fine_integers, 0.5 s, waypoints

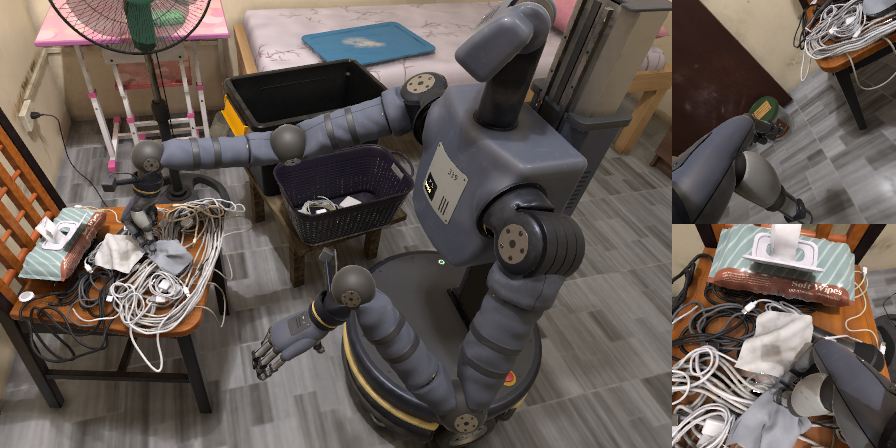R 721 -201 495, -20 53 -82, 70 -51 -50, 0, tips 13 39 125, 16 52 126, 6 45 63, -10 43 56, -22 42 51. L 456 160 515, 0 0 -100, -100 0 0, 96, tips 15 12 123, 21 -106 124, 4 -106 125, -13 -107 122, -28 -104 102. Camera 540 626 1317, -23 -69 -69, -96 26 6
72077,-20128,49518,-23108,-10560,-497,0,1279,3918,12494,1648,5203,12577,612,4468,6296,-1008,4275,5593,-2193,4186,5066,45560,15995,51462,-22214,22214,7,9600,1506,1198,12309,2110,-10566,12424,400,-10619,12530,-1255,-10691,12154,-2815,-10436,10223

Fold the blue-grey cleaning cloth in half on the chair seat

72084,-20119,49560,-23114,-10561,-501,713,1491,3081,12387,1543,6292,12502,612,4418,7160,-997,4080,6269,-2086,3866,5929,45571,15992,51444,-22215,22210,-1,9600,1505,1198,12309,2111,-10566,12424,400,-10619,12530,-1255,-10691,12154,-2815,-10436,10223
